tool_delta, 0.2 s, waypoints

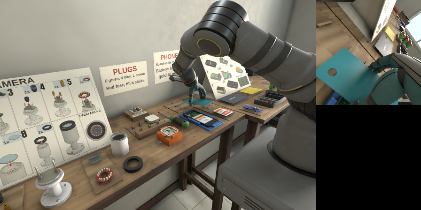R 175 299 726, 3 100 -3, 81 0 59, 68, tips 13 0 105, 18 82 105, 4 80 105. Base. Camera 357, -2 39 92, 100 5 0

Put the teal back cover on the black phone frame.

R459470504500497501485t500510500i500493501m500498501 B500500500
